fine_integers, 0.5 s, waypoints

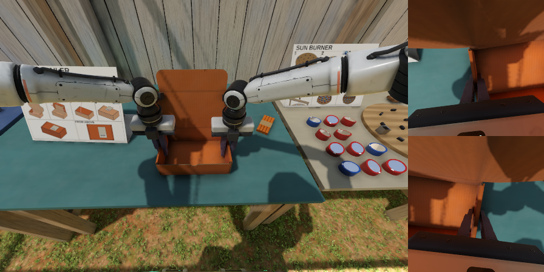R 494 -89 28, 1 0 -100, 2 -100 0, 22. L 491 158 36, 0 0 -100, 2 -100 0, 8. Base. Head 0 48. Camera 149 0 507, 67 0 -74, 0 -100 0
49411,-8916,2801,31368,241,185,2174,49099,15765,3601,-31371,-292,35,806,0,0,0,-6,8381

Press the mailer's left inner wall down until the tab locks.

49554,-8691,10568,31456,367,-62,2174,49126,15765,3586,-31348,-290,32,41,0,-8,-4,-24,8363
